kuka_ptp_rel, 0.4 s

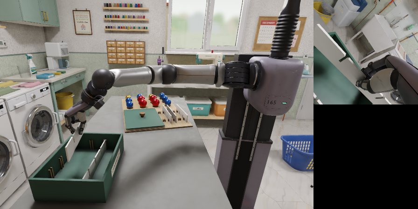R joints 112 95 72 62 -120 -67 47, 347 -712 1024, -1 0 -100, 27 -96 0, 0, tips 13 33 105, 20 46 105, 5 47 106, -9 35 51. Torso joints 822. Base. Camera 824 -374 1315, -93 -13 -34, -15 99 2

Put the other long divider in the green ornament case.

PTP_REL {A1 0.02, A2 0.03, A3 0.04, A4 0.15, A5 -0.10, A6 -0.10, A7 0.10}
SET_base({forward 17.1, left 2.3, turn_left 0.01})
